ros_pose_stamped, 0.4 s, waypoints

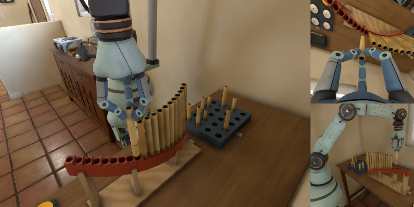R 498 -288 317, 0 0 -100, 10 99 0, 10, tips 0 -13 145, 10 6 145, -13 7 145. Base. Camera 780 -421 520, -69 50 -52, 62 79 -7
pose: {position: {x: 0.4982, y: -0.2881, z: 0.3169}, orientation: {x: -0.052, y: -0.999, z: 0.000, w: 0.002}}
gripper: {position: 0.0100}
thumb: {thumb_x: 0.0000, thumb_y: -0.0129, thumb_z: 0.1453}
index: {index_x: 0.0098, index_y: 0.0059, index_z: 0.1449}
middle: {middle_x: -0.0128, middle_y: 0.0072, middle_z: 0.1455}
base: {forward: 0.0000, left: 0.0000, turn_left: 0.000}

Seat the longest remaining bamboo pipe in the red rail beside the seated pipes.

pose: {position: {x: 0.4759, y: -0.2837, z: 0.3039}, orientation: {x: -0.052, y: -0.999, z: 0.001, w: 0.002}}
gripper: {position: 0.0000}
thumb: {thumb_x: 0.0000, thumb_y: 0.0017, thumb_z: 0.1372}
index: {index_x: -0.0088, index_y: -0.0032, index_z: 0.1329}
middle: {middle_x: 0.0079, middle_y: -0.0043, middle_z: 0.1319}
